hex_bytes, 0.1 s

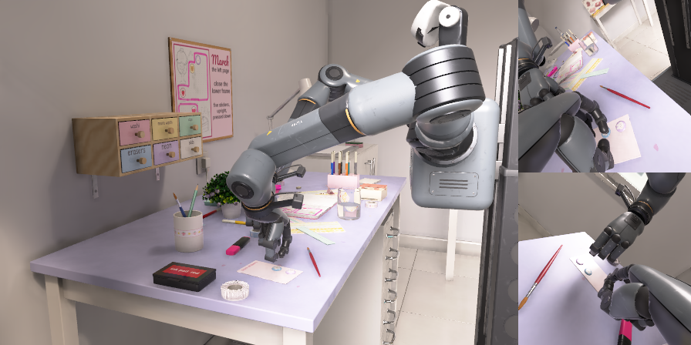R 7 334 1012, -2 99 -11, -27 -11 -96, 0, tips 35 77 95, 29 110 121, 6 40 65, -13 38 59. L 31 336 864, 0 100 -1, -32 -1 -95, 0, tips 17 -35 108, 25 -58 109, 6 -44 75, -13 -40 67. Base. Camera 376, 0 17 98, 100 2 0

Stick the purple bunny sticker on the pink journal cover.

77E8868237FA81D72CFFF800800800800800800800800800800800800800800800800800800FFF800800800800800800800800800800800800800800800
